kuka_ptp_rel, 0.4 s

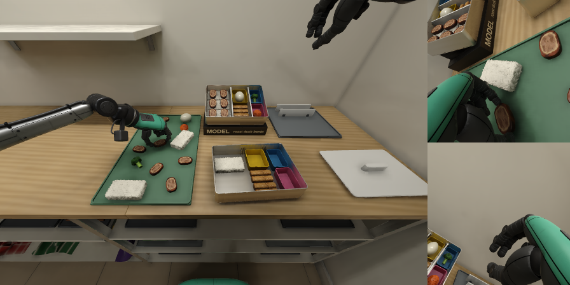R joints 143 70 -99 125 61 -68 62, 527 -221 362, 57 0 -82, 82 0 57, 14, tips 15 32 124, 24 62 126, 7 62 125, -10 40 66, -21 40 59. L joints 88 61 -83 99 91 -50 -29, 568 203 29, 18 9 -98, -49 87 -1, 30, tips 15 -14 124, 15 -74 125, 6 -43 72, -10 -41 64, -21 -40 58. Torso joints 224. Base. Head 0 34. Camera 153 0 401, 74 -1 -67, -1 -100 0

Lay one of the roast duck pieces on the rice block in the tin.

R: PTP_REL {A1 -0.02, A2 -0.06, A3 -0.02, A4 -0.04, A5 -0.02, A6 0.01, A7 0.02}
R: GRIP(15.0)
L: PTP_REL {A1 3.61, A2 -0.21, A3 2.60, A4 0.72, A5 0.56, A6 -5.69, A7 2.58}
L: GRIP(15.3)
